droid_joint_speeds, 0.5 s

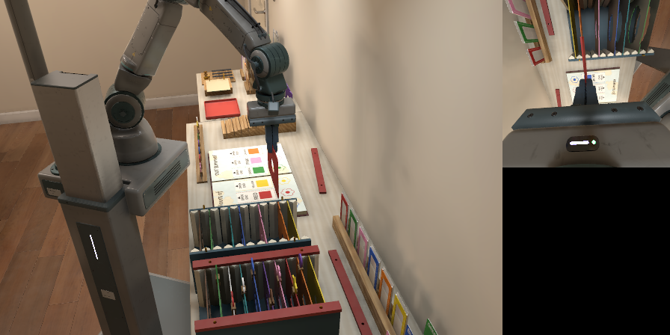R joints 61 28 -50 102 24 62 33, -14 -475 284, 0 0 -100, -46 89 0, 1. Torso joints 589. Base. Camera -981 -807 847, 79 32 -52, 34 -94 -5

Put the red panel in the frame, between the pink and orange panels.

[0.48, 0.26, 0.09, -0.29, 0.14, 0.08, -0.34, 1.00, 0.000, 0.000, 0.000, 0.000]
